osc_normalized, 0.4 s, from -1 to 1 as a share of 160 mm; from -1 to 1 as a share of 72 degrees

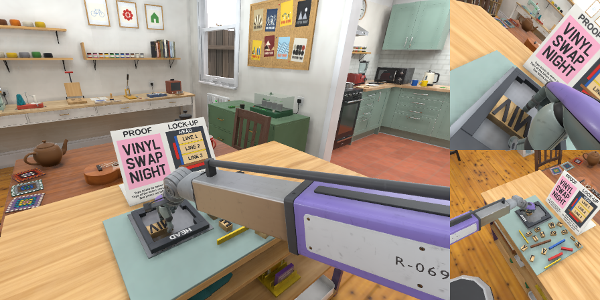R 780 294 36, 0 0 -100, 99 15 0, 25, tips 15 13 122, 15 75 123, 7 33 74, -8 29 68, -17 31 59. Base. Camera 144 388 550, 83 -40 -38, -43 -90 1

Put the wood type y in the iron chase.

[-0.101, -0.148, 0.204, 0.003, 0.010, -0.201, 0.35, 0.000, 0.018, 0.000, 0.000, 0.014, 0.000, -0.006, 0.017, 0.057, -0.002, 0.003, 0.034, -0.013, 0.005, 0.044, 0.000, 0.000, 0.000]
